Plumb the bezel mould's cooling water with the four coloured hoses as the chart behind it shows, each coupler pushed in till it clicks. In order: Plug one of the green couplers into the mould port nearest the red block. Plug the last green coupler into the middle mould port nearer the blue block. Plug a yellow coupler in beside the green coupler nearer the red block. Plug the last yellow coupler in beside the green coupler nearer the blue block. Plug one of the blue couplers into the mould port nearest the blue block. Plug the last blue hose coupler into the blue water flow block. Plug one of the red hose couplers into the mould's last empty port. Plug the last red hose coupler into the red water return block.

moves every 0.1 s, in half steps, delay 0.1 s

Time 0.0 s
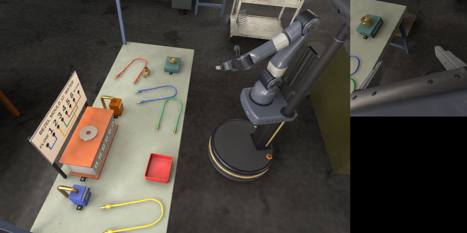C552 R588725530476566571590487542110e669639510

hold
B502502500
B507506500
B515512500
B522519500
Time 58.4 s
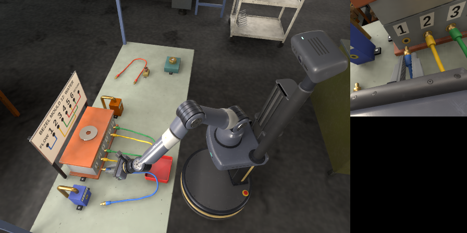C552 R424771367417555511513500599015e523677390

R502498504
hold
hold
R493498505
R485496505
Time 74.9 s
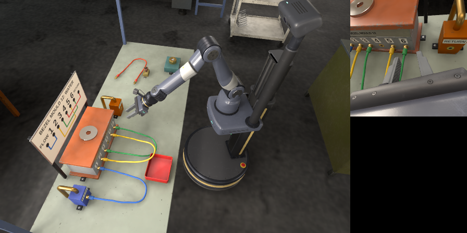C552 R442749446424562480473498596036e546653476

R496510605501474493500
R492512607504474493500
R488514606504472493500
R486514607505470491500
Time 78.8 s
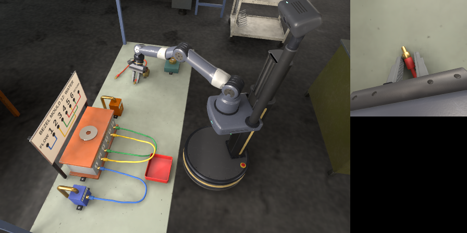C552 R438781540481588456408501539025e520702528

hold
hold
hold
hold
R501474498
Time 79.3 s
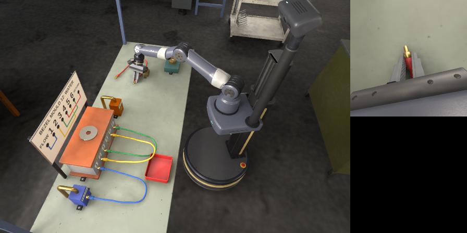C552 R438781540481588456408501539015e520702529

R501446498
R503418497
R504402495
R505390491
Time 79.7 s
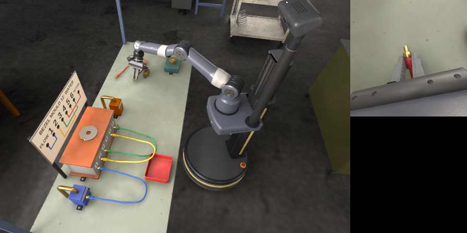C552 R438766540481588456408500540015e522695527

R506390487
R506392484
R507392480
R508394472500498506500
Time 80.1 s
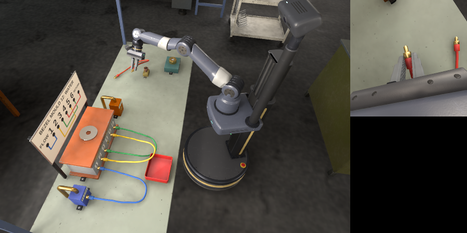C552 R439746537481588456408500540015e525686524

R507394464502498510500
R508396457499502513500
R509400453497506516500
R510402445491510519500
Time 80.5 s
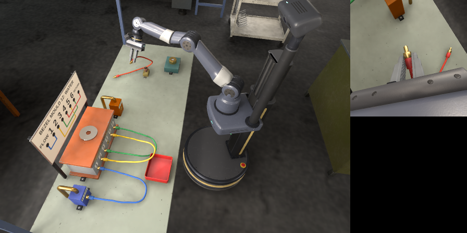C552 R440723529474586456409494540015e533671517

R510408437487514521500
R509416426485516524500
R508426420482518524500
R509442413478520523500
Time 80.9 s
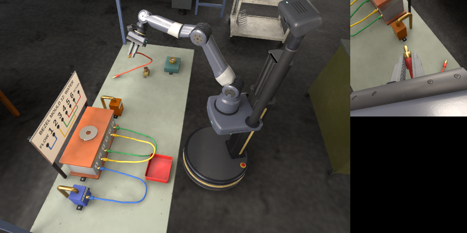C552 R441705515456575451416484551015e547656508

R509458407476518522500
R506474402475520520500
R504492400474520517500
R504506400474522515500
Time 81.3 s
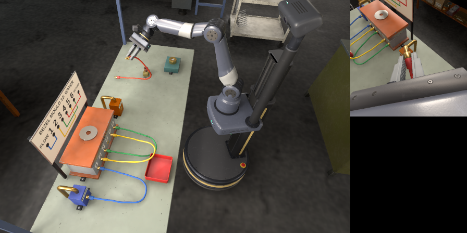C552 R443697494438558447427482566015e560647497

R505518406475526513500
R502528409478528510500
R502538409481530507500
R502542412485532503500
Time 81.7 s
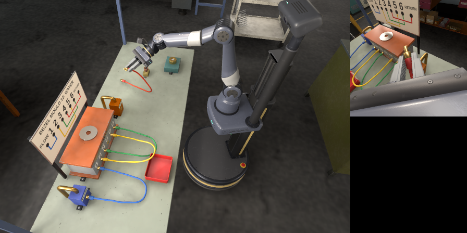C552 R443702474423543452443490582015e566643489

R502546412486534498500
R503544418490532494500
R503544423494530492500
R504544422496528486500
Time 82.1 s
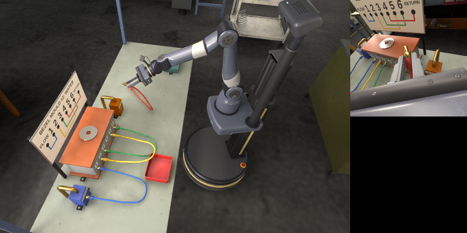C552 R444713453414541470467499594015e566643481

R507552416496528480500
R504548422497526479500
R506548423497522476500
R506550426495520475500
